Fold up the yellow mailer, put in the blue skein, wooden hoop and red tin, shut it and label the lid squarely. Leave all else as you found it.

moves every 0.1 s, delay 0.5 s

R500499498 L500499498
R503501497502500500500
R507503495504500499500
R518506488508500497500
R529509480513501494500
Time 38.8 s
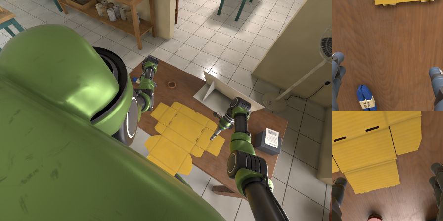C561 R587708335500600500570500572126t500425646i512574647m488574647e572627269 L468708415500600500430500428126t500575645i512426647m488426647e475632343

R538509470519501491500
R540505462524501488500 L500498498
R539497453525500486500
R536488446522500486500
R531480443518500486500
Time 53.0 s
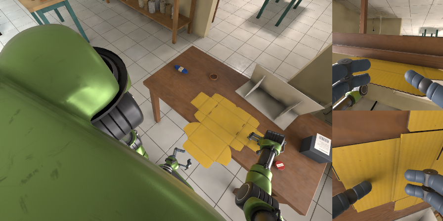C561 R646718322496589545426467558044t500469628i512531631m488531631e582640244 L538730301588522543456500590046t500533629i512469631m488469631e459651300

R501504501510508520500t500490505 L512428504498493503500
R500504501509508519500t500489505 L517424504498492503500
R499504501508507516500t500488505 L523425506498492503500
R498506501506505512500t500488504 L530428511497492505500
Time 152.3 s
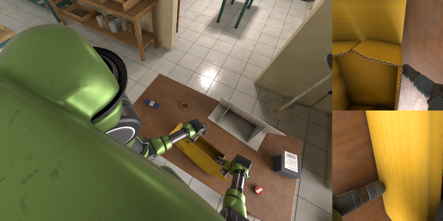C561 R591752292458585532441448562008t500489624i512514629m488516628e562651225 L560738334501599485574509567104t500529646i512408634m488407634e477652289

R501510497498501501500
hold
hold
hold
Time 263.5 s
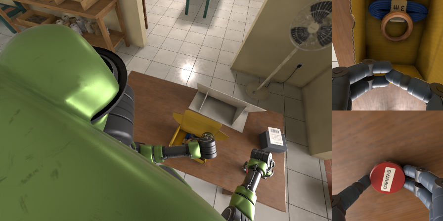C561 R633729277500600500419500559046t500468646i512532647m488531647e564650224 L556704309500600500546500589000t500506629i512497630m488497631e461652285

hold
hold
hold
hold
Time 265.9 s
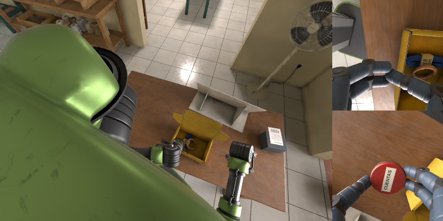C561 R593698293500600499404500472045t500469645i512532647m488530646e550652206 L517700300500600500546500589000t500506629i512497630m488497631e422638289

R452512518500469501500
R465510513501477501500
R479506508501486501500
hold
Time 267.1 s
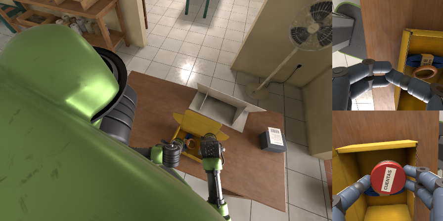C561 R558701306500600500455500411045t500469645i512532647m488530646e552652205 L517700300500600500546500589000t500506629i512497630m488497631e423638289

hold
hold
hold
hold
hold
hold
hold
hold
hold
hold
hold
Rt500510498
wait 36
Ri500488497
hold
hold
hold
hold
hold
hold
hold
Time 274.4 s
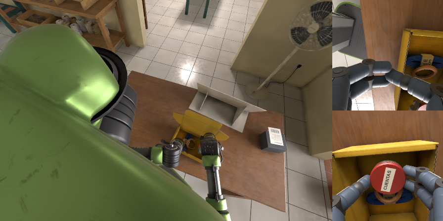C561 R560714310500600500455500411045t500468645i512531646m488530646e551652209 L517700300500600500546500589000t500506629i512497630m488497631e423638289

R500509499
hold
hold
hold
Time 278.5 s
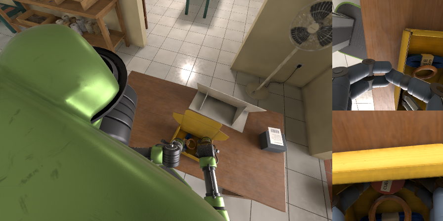C561 R560728310500600500455500411047t500467646i512532647m488530646e552652211 L517700300500600500546500589000t500506629i512497630m488497631e423638289

Rm500504500
hold
hold
R500498499
R500496499
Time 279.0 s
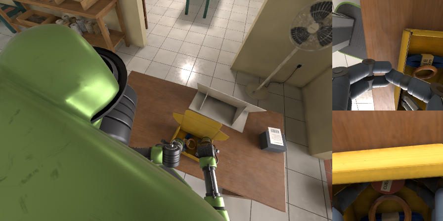C561 R560728310500600500455500411057t500462646i512537647m488536646e552652211 L517700300500600500546500589000t500506629i512497630m488497631e423638289

R500489499
R500481499
R500466500
R499454499
R498444496
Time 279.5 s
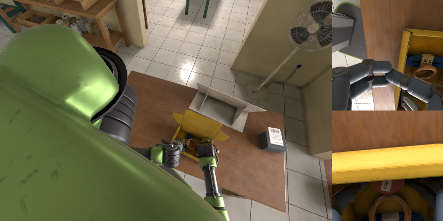C561 R560728310500600500455500411060t500461646i512538646m488538646e552652211 L517700300500600500546500589000t500506629i512497630m488497631e423638289

R496441492
R495450489
R494463488
R496478491
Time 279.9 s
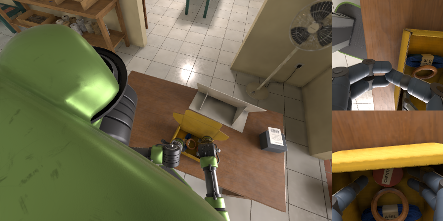C561 R560720310500600500455500411060t500461646i512538646m488538646e551652209 L517700300500600500546500589000t500506629i512497630m488497631e423638289

hold
hold
hold
hold
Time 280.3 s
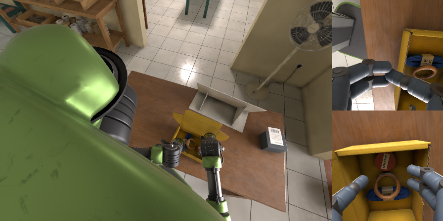C561 R559704308500600500455500411060t500461646i512538646m488538646e552652206 L517700300500600500546500589000t500506629i512497630m488497631e423638289

hold
hold
hold
hold
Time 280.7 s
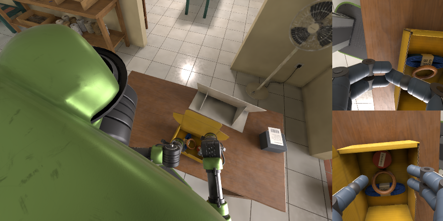C561 R558701307500600500455500411060t500461646i512538646m488538646e552652205 L517700300500600500546500589000t500506629i512497630m488497631e423638289

R500497499 L500497499
R500491499e500491500 L500491499e500492501
R500482499e500482500 L500482499e500483501
R500472499e500474500 L500472499e500475501
R500467499e500471501 L500466499e500471500
R500466499e500470501 L500466499e500470500
R500466499e500470501 L500467499e500470500
R500468499e500470500 L500469499e500470500
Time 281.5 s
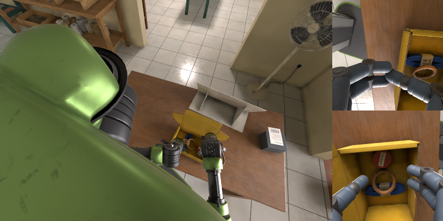C561 R558701307500600500455500411060t500461646i512538646m488538646e552651205 L517700300500600500546500589000t500506629i512497630m488497631e423637289

R500470499e500470500 L500470499e500470500
R500475499e500470500 L500475499e501470500
R500483499e500476500 L500482499e501476500
hold
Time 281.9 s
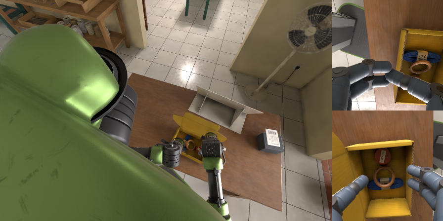C561 R558700307500600500455500411060t500461646i512538646m488538646e552651205 L517699300500600500546500589000t500506629i512497630m488497631e423637290

hold
hold
hold
hold
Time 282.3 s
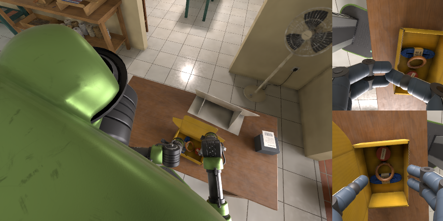C561 R558700307500600500455500411060t500461646i512538646m488538646e552651205 L517699300500600500546500589000t500506629i512497630m488497631e423637290

hold
hold
hold
B498499505
B494497519
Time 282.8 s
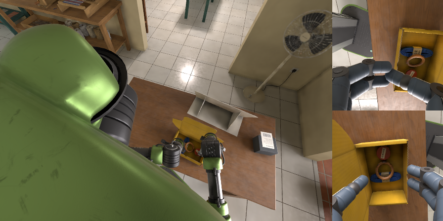C561 R558701307500600500455500411060t500461646i512538646m488538646e552652205 L517700300500600500546500589000t500506629i512497630m488497631e423638290

B488494537
B484491552
L498499497 B481489558
B483490554
B487493541
B493497523
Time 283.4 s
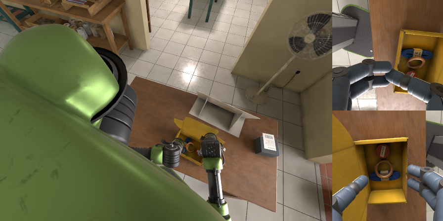C561 R558702306500600500455500411060t500461646i512538646m488538646e551652204 L516700299500600500546500589000t500506629i512497630m488497631e422638288

hold
hold
hold
hold
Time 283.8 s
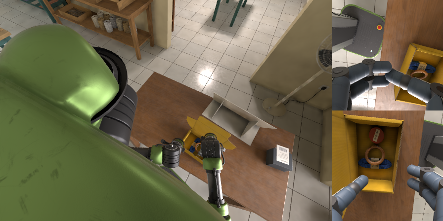C561 R559701308500600500455501411060t500461646i512538646m488538646e553652207 L517700300501600500546499589000t500506629i512497630m488497631e424638291

hold
hold
hold
hold
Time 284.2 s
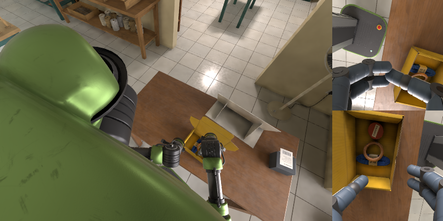C561 R558701307500600500455500411060t500461646i512538646m488538646e551652204 L517700299500600500546500589000t500506629i512497630m488497631e422638289

hold
hold
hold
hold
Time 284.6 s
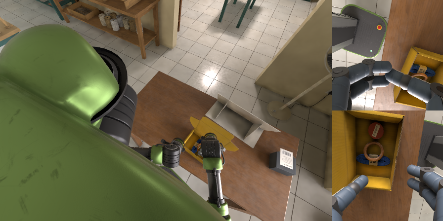C561 R558701307500600500455500411060t500461646i512538646m488538646e552652205 L517700300500600500546500589000t500506629i512497630m488497631e423638290

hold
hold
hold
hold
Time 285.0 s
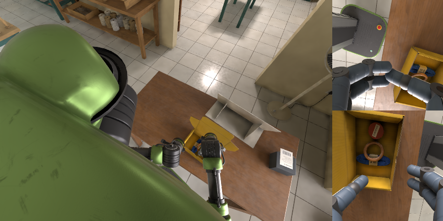C561 R558701307500600500455500411060t500461646i512538646m488538646e551652205 L517700300500600500546500589000t500506629i512497630m488497631e422638289

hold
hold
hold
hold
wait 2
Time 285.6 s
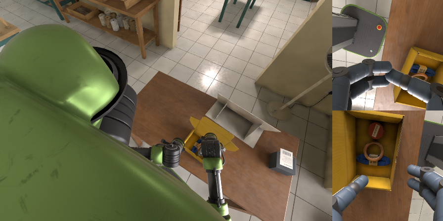C561 R558701307500600500455500411060t500461646i512538646m488538646e552652205 L517700300500600500546500589000t500506629i512497630m488497631e423638289

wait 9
R505498497t500503500i500498500m500498500 L503499504
R511495494500501500500t500511500i500489500m500489500 L507499511t500502500i500497500m500497500
R524489490500503500500t500512500i500488500m500488500 L515497525t500510501i500489501m500489501
R536484485500504500500t500512500i500488500m500488500 L523496538500501500500t500515500i500484500m500484500
R551478481500506500500t500504499i500498500m500498500 L532494553t500515500i500484500m500484500
R562475478500508500500t500513496i500491498m500491498 L538493564
R571474482500511500500t500503500i500498500m500499500 L542492571500501500500m500495500
R576476488499514500500t500511497i500491498m500491498 L543492575
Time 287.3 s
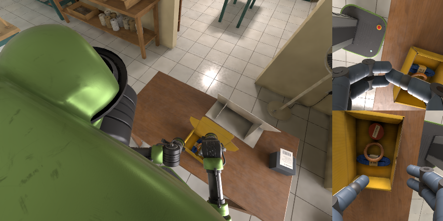C561 R560701306500600500455500411049t500466646i512533647m488533647e552652204 L518700301500600500546500589000t500506629i512496630m488495631e424639285

R579478496499516500500t500497502i500499501m500499501 L543492577
R577482504499518500500t500504499i500496499m500496499 L542492576501501500500
R561492516499518500500t500495502i500502501m500502501 L539492570
R542503527499517499500m500501501 L534492561501501501500
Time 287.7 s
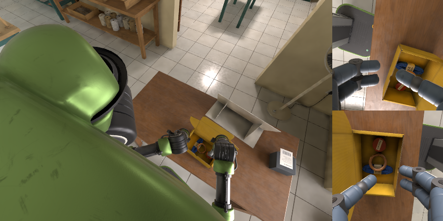C561 R575694301500600500449500414028t500478644i512524646m488524646e550652203 L527699317500600499547501588025t500522629i512479630m488479631e440646274

R522509530499513499500 L526493547
R509509525500509499500 L518495532
R501506516 L510497518
hold
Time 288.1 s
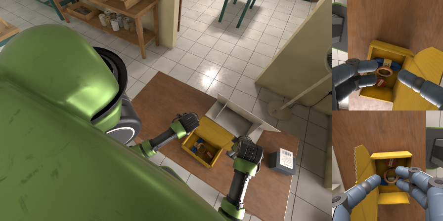C561 R598688300499600500435499424022t500481644i512520646m488520646e553652212 L540697340500600498548501588027t500523629i512478630m488478631e462652280

hold
R499500500500501500500
hold
hold
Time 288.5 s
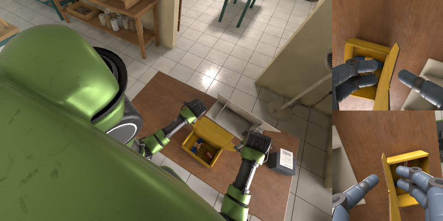C561 R606690308499600499426498433027t500477645i512522646m488522647e556651221 L548695354499600499548502587027t500523629i512478630m488478631e473652287

R500499499
R500500499t500504500i500496500m500495500 L499500499t500496500i500504500m500504500
R499503499t500505500 L499504499t500495500i500505500m500505500
R499509498t500505500i500495500m500495500 L499509498m500505500
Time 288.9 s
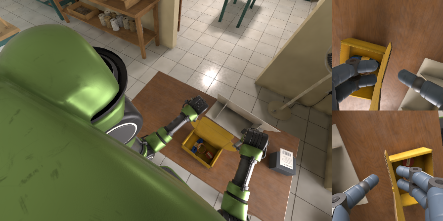C561 R606691310499600499425499434027t500477646i512522646m488522647e557651222 L549695356499600499548501587027t500523629i512478630m488478631e474652288

R499518498t500505500i500495500m500494500 L499518498t500495500i500505500m500505500
R499525498t500505500i500495500m500495500 L499525498500501500500t500495500i500505500m500505500
R499530499t500505500i500495500m500494500 L499529499m500505500
R499530499t500505500i500495500m500494500 L499530499t500495500i500505500m500505500
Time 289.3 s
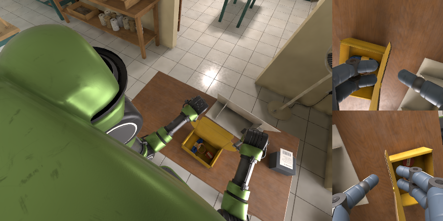C561 R606691309499600499424498435024t500479646i512520646m488520647e557651222 L549695356499600499548501587024t500521629i512479630m488480631e474652288

R499526498t500505500i500495500m500494500 L499526499t500495500i500505500m500505499
R499521498t500505500i500495500m500494500 L499521498m500505499
R499513499t500505500i500495500m500499499 L499513498t500495500i500505500m500505500
R499507498500503500500t500500499i500495500 L499507498500498499500t500501500i500505500m500500501
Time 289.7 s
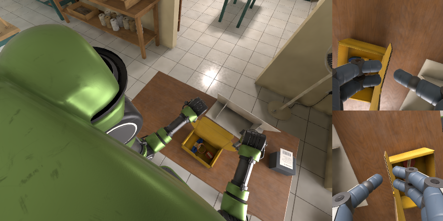C561 R606696309499600499424498435012t500485646i512515646m488514647e557651221 L549700356499600499549501587012t500515629i512485630m488486631e473652287

R496503495500515499500t500502499i500499500m500496499 L497503495500485499500i500505500m500499500
R492502492500529499500t500512494i500493496m500488495 L494501491500471500500t500497498i500501499m500503498
R488501490500540500500t500522488i500486492m500480492 L493500487499460500500t500489493i500505496m500509495
R485500489500546502500t500528483i500481489m500475487 L493499484498454500500t500483488i500509493m500513492
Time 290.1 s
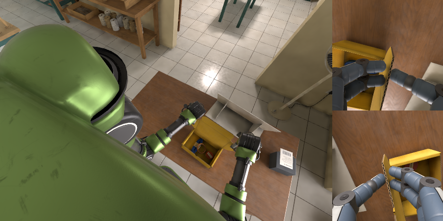C561 R606704309499600499424498435002t500490646i512509647m488509648e556652220 L549708356499600499549501587003t500511629i512490630m488491630e473652287

R483500490501548504500m500475487 L494499482496452499500t500483487i500510493m500515491
R482500491502549506500t500526484 L496500481496451497500t500484488
R480501492504550507500 L497500480495451495500
R480501492506549507500 L498501479495451492500t500485489
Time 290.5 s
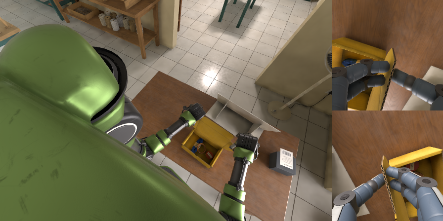C561 R605705308499600499415498448000t500492645i512505646m488509647e556652220 L548710354499600498534502594001t500510629i512495630m488491630e473652287

R479503492509546506500 L499502478496454489500
R478504492512543505500 L499503477498457487500
R478505492515540504500 L499504478499461485500
R478507492517537503500 L499505479500463483500
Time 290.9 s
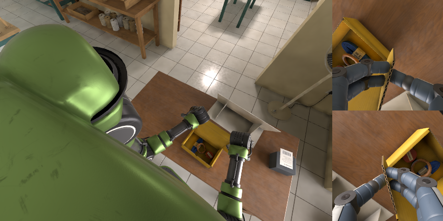C561 R600706305494600502400494494000t500493644i512505645m488509647e556651222 L546710349503600494486506599000t500508628i512495629m488491630e474652288

R479508492518532500500 L498507479503468482500
R480510491518526497500 L497509480506474482500
R480512490519521495500 L496510481509479483500
R482514489519516493500t500524486i500481490m500475487 L495512483511484483500
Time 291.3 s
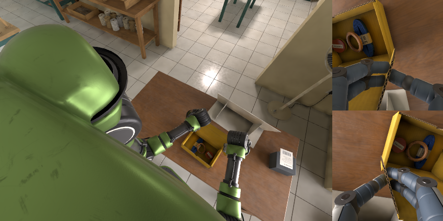C561 R593707303492598515409486540000t500493644i512505645m488508647e554652218 L546711342517598495443514581000t500508627i512495629m488492630e471652286

R483516488520510490500 L493514484514489483500t500486491
R485518487520506488500 L492515485516494483500
R486519487520504488500 L492516486516495483500
R487520488520504488500 L492517487515495483500
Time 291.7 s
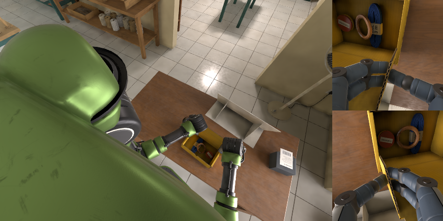C561 R588709301501594535427477564000t500493644i512506645m488508647e551652208 L546713336535594507423524559000t500507627i512495629m488492630e463652282

R488521488519502487500 L492518488516498484500
R490523488518499485500 L491520490518501486500
R491524488516495482500 L491521491521505488500
R493525489514493480500 L491522492522506490500
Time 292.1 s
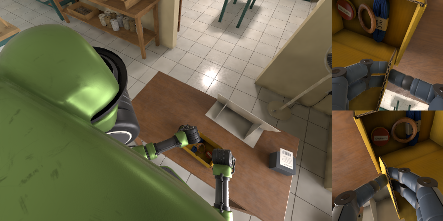C561 R583714298515584552432471567000t500493644i512506645m488508647e549651195 L545717332548584525421529554000t500507627i512495629m488492630e451650279

R494525490513492480500 L493521493522507491500
R495523492512493481500 L494520495521506491500
R496522494511494483500 L496519496519506492500
R497520495510495485500i500480489 L497516497517505493500t500487492i500511493m500514491
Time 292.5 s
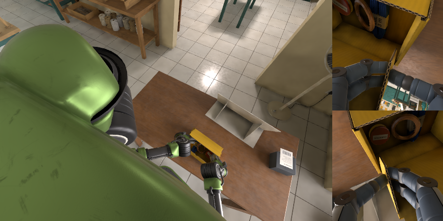C561 R580720295527570566429468563000t500493644i512506645m488508647e552649186 L543723330560570540425532558000t500507627i512495629m488492630e443648281

R497514497507497489500 L498511498512503495500
hold
R499503499502499497500 L500502499
hold
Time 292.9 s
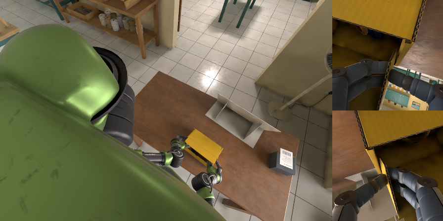C561 R579727292535553577419476554000t500493644i512506645m488508647e555649186 L541729328568553550432524569000t500507627i512495629m488493630e443648286

hold
hold
Lt500490494i500509494m500510493
Lt500496498i500503498m500504498
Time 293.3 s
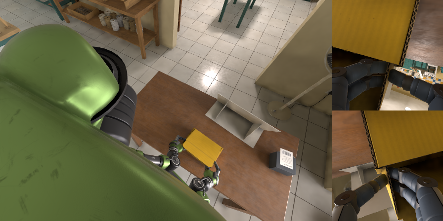C561 R578731291538543582415482549000t500493644i512506646m488507647e556650188 L540732327573543553435518574000t500508627i512494629m488493630e446649288

Lt500501500i500499500m500499500
Lt500502500i500498500m500498500
Lt500503500i500497500m500497500
Lt500504500i500496500m500496500
Lt500513500i500487500m500488500
Rt500523487i500479488 Lt500520500i500481501m500482500
Lt500531510i500473510m500474509
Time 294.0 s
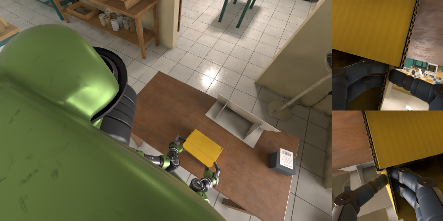C561 R578731291538543582415482549000t500493644i512506646m488507647e556650188 L540732327573543553435518574001t500510628i512493630m488492630e446649288

Lt500526516i500475516m500475515
Lt500524515i500474514m500475514
Lt500518508i500479507m500479507
Lt500514503i500483503m500484503
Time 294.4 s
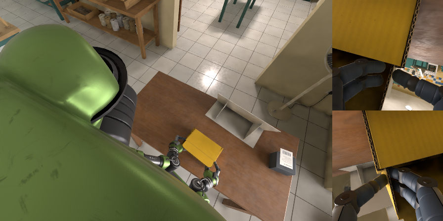C561 R578731291538543582415482549000t500493644i512506646m488507647e556650188 L540732327573543553435518574022t500522628i512482630m488482630e446649288

Li500489501m500489501
hold
Lm500497500
hold
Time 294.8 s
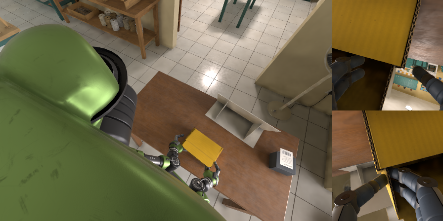C561 R578731291538543582415482549000t500493644i512506645m488507647e556650188 L540732327573543553435518574085t500553645i512451646m488451646e446649288

hold
L499499499
L496497495
L492494491
L485490487
L479488487
L467489499
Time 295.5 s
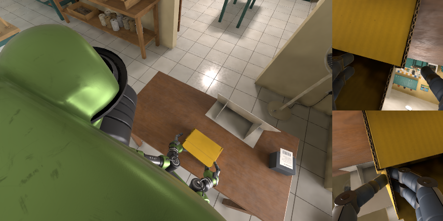C561 R578731291538543582415482549000t500493644i512506645m488507647e556650189 L540732327573543553435518574104t500561645i512440647m488440647e446649288

R499500500 L459492515
L456494525
Rt500523488m500475486 L457495528
L461494527500500502500
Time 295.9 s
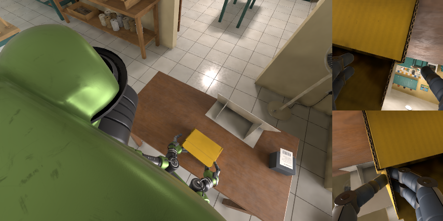C561 R578731291538543582415482549000t500493644i512506645m488507647e556650189 L536730324573543554435518574104t500561645i512440647m488440647e442647291

L469483528499498508500
L479470530497496517500
L491459530494496523500
L500455529491496527500
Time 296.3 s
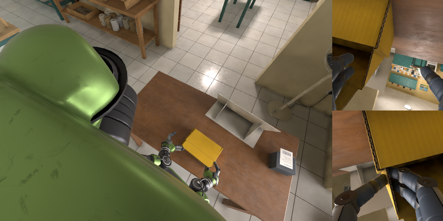C561 R578731291538543582415482549000t500493644i512506645m488507647e556650188 L525728330573543553435518574104t500561645i512440647m488440647e431643286

L508459525487499528500
L516466520483501528500
L522475513480504527500
L528482508478506525500
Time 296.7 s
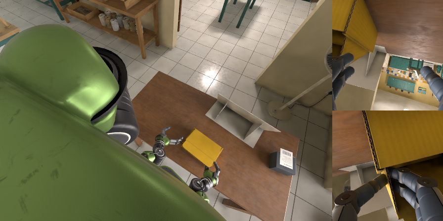C561 R578731292538543582415482549000t500493644i512506645m488507647e556650189 L517721339565553554431511572104t500561645i512440647m488440647e429640267

L531488504476509523500
L532491503475511521500
L532492503474514518500
Ri500478487 L531492504474516516500
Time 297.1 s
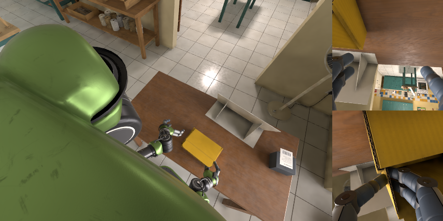C561 R578731291538543582415482549000t500493644i512506645m488507647e556650189 L520711346545577545428502570104t500561645i512440647m488440647e437643264

L530492504474518513500
L530493504475520510500
L530497502475522508500
L532501500476523506500
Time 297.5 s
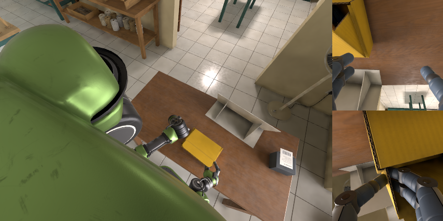C561 R578731291538543582415482549000t500493644i512506645m488507647e556650189 L529708347529594520435504576104t500561645i512440647m488440647e453650273

L535506496477524504500
L538510493478525502500
L540514491479525499500
L542518489480526497500
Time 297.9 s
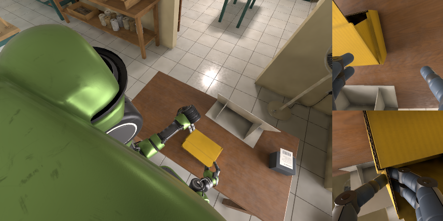C561 R578731291538543582415482549000t500493644i512506645m488507647e556650188 L538706347518598489450519584104t500561645i512440647m488440647e469652284

L543521486482526496500
L544523484483527495500
L537526483487522495500
L528529483490516495500
